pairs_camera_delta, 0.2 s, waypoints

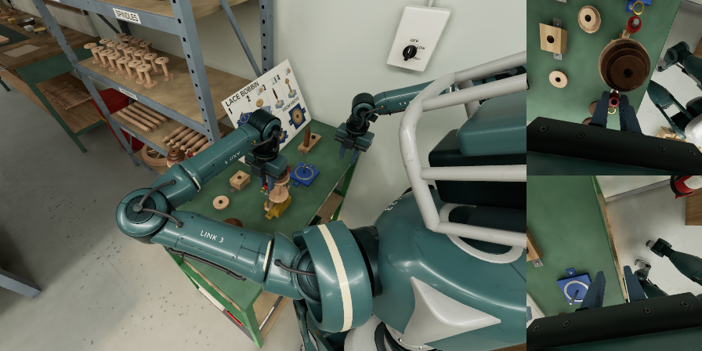R 300 -62 853, 4 67 74, 79 43 -43, 32. L 11 25 698, 4 66 75, 80 43 -43, 18. Base. Camera 711, -4 -67 -74

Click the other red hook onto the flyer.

R: position x=+0 y=+0 z=+0 rotation rx=-0.4 ry=-0.1 rz=+0.1 | L: position x=+1 y=+5 z=+5 grip=-18 | base forward=+0 left=+0 turn_left=+0.0
